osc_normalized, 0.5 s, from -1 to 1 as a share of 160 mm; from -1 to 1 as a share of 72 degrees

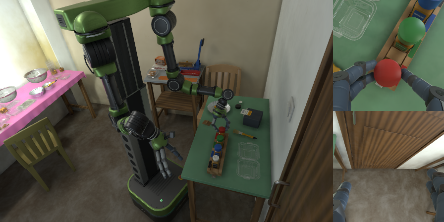R 525 -299 389, 69 -13 -72, 27 -87 41, 126, tips 0 -75 146, 12 74 147, -12 74 147. L 445 268 108, 31 -21 -93, -70 -71 -7, 37, tips 0 27 145, 12 -27 147, -12 -27 147. Base. Camera 919 -687 1091, -57 56 -61, 76 64 -11

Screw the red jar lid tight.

[0.000, 0.000, 0.000, 0.000, 0.000, 0.000, -1.00, 0.000, 0.000, 0.000, 0.000, 0.000, 0.000, 0.000, 0.000, 0.000, 0.003, -0.009, -0.004, -0.003, -0.003, 0.488, 0.30, 0.000, 0.038, 0.003, 0.000, -0.037, 0.002, 0.000, -0.036, 0.002, 0.000, 0.000, 0.000]
